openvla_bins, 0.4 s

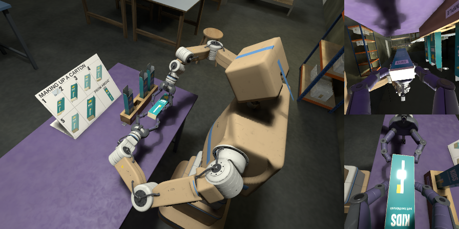R -74 -44 1067, -43 88 21, -88 -46 13, 46, tips 0 -31 146, 0 32 146. L -111 15 1027, 42 -59 69, -87 -47 14, 54, tips 0 36 146, 0 -35 147. Base. Camera 961, 10 -63 -77

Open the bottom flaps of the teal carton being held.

128 128 128 128 128 128 64 128 128 128 128 128 128 129 127 129 128 128 128 98 128 124 128 128 133 128 128 128 128
